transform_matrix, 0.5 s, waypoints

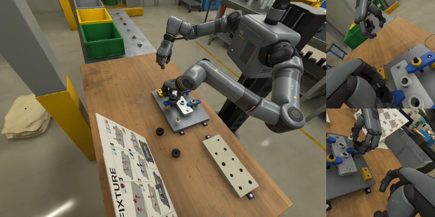R 560 -37 132, 0 0 -100, 64 77 0, 24, tips 17 18 107, 26 74 109, 6 44 75, -13 40 66. L 553 189 103, 1 0 -100, -42 91 0, 36, tips 20 -20 123, 26 -73 125, 6 -71 125, -14 -67 121. Base. Camera 725 693 626, -16 -63 -76, -98 16 7
right matrix: -0.767 0.642 0.003 0.560 0.642 0.767 -0.001 -0.037 -0.003 0.002 -1.000 0.132; gripper: 0.024; thumb: 0.017 0.018 0.107; index: 0.026 0.074 0.109; middle: 0.006 0.044 0.075; ring: -0.013 0.040 0.066
left matrix: -0.909 -0.417 0.008 0.553 -0.417 0.909 0.000 0.189 -0.007 -0.004 -1.000 0.103; gripper: 0.036; thumb: 0.020 -0.020 0.123; index: 0.026 -0.073 0.125; middle: 0.006 -0.071 0.125; ring: -0.014 -0.067 0.121
base: 0.000 0.000 0.000

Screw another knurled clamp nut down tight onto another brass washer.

right matrix: -0.767 0.642 0.003 0.560 0.642 0.767 -0.001 -0.037 -0.003 0.001 -1.000 0.132; index: 0.027 0.074 0.109; middle: 0.006 0.044 0.074
left matrix: -0.864 -0.503 0.009 0.559 -0.503 0.864 0.000 0.226 -0.008 -0.005 -1.000 0.139; gripper: 0.049; thumb: 0.017 -0.014 0.123; index: 0.026 -0.079 0.125; middle: 0.006 -0.079 0.125; ring: -0.016 -0.079 0.121
